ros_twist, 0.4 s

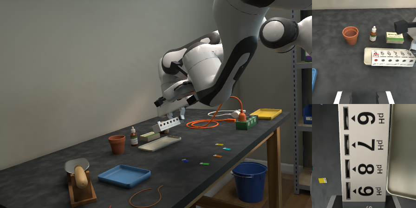R 727 -329 107, -29 32 -90, 92 -18 -36, 40. L 624 -146 225, 84 -15 -51, -17 -99 2, 27. Camera 152 728 361, 53 -83 -15, -85 -52 -9

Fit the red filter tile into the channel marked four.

right_twist: {linear: {x: 0.097, y: -0.022, z: -0.050}, angular: {x: -0.13, y: -0.63, z: -0.02}}
right_gripper: {position: 0.030}
left_twist: {linear: {x: 0.000, y: 0.000, z: 0.000}, angular: {x: 0.00, y: 0.00, z: 0.00}}
left_gripper: {position: 0.027}
